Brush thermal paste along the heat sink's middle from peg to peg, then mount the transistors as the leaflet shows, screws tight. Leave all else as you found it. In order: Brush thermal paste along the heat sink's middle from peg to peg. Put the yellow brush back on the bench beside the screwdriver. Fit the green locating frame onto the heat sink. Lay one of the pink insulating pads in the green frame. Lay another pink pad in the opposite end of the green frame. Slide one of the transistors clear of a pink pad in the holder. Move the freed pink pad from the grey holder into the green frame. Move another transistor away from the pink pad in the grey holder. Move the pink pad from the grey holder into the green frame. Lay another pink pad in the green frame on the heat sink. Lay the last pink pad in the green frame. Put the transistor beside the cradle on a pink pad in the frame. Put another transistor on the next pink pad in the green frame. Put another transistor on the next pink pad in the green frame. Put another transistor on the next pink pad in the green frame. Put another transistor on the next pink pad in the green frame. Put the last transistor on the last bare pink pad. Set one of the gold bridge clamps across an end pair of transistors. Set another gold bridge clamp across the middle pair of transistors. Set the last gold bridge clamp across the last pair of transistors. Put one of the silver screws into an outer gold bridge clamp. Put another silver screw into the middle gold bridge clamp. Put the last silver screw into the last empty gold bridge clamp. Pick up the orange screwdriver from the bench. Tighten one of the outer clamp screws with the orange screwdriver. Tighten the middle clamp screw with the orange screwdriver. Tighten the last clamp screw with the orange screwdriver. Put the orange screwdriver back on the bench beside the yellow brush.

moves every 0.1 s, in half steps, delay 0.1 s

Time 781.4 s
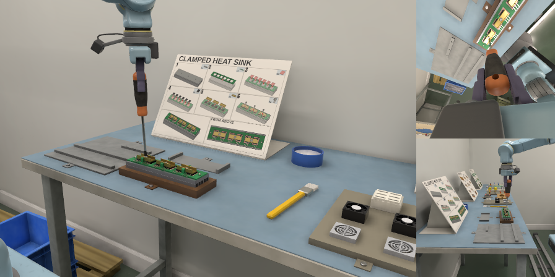C516 R459528458501600500539500408031e406463397

R496500490500402500500
R492498488500404498500
R496500490498404498500
R498500486500404498500
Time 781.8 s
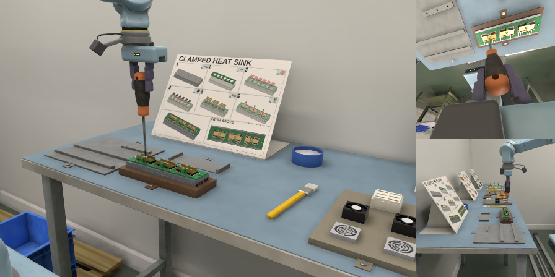C516 R458528456500600500591500458031e404462395

R504500488500408500500
R506500488500406500500
R508500490500406500500
R506500490500404498500
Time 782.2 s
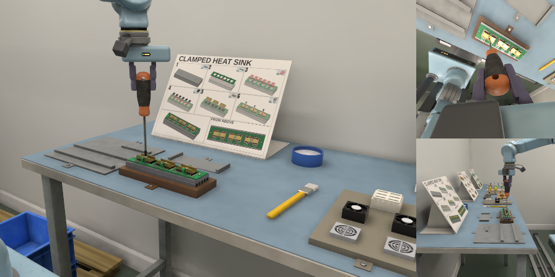C516 R458528454500600500596500528031e404462394

R508500492500404498500
R510500494500404498500
R514498496500406500500
R510498500498406498500
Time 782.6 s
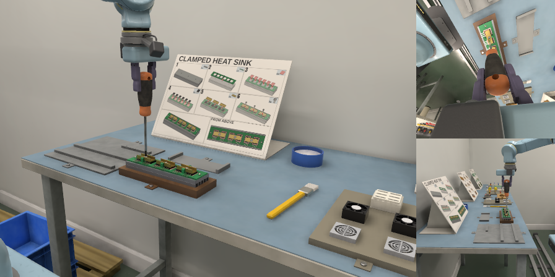C516 R460528452500600501554499584031e405462394

R510500500500406498500
R510504502500428500500
R506508500500466500500
R498510500500512500500
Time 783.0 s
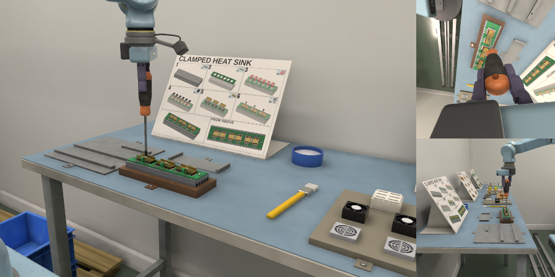C516 R463528452500600501498499600031e406462395

R490508498500558500500
R488508502498588502500
R486506500500596502500
R488506504500596502500
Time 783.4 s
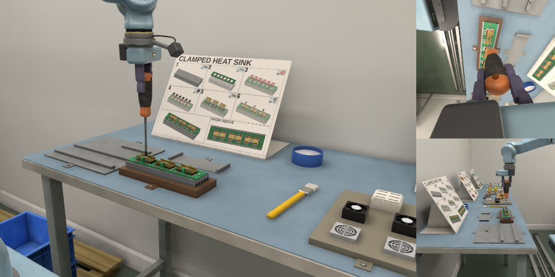C516 R461529452501600501542499591031e404462394

R488506506500596502500
R488506508500596502500
R490506510500596502500
R496506512500596504500
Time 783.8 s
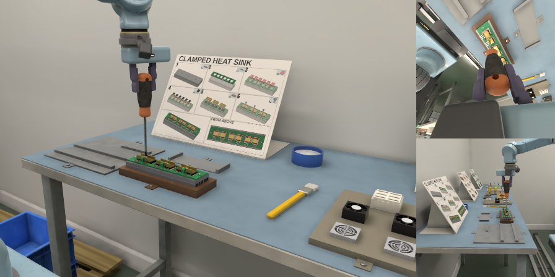C516 R458529453502600501591498541031e404462394

R498506514500596504500
R498508514500598502500
R498508514500596500500
R500508512502596500500
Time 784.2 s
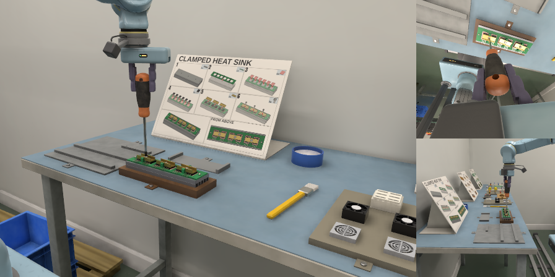C516 R458529456501600500596499471031e405462396

R506508510502598502500
R508508510502600502500
R510508512500600502500
R514508510500602502500
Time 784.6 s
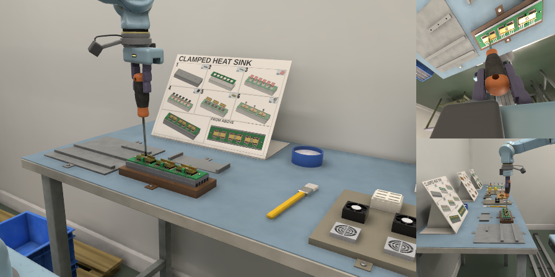C516 R459529458501600500552499415031e406463398

R514508504502602502500e514504506
R512508500502602500500
R514508502500604500500
R514508502498606500500
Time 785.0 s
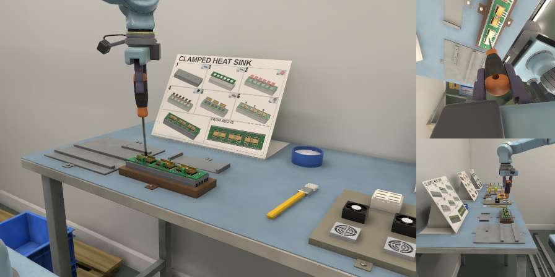C516 R461529459500600500479500402031e408463399

R514508496500606500500
R514508490502606500500
R510508490500604500500
R508508490498604500500
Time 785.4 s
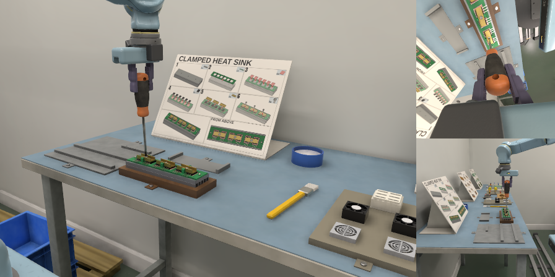C516 R464529458499600500416499445031e408464400

R506508486500606500500
R502508486500598500500
R500508492498562500500
hold
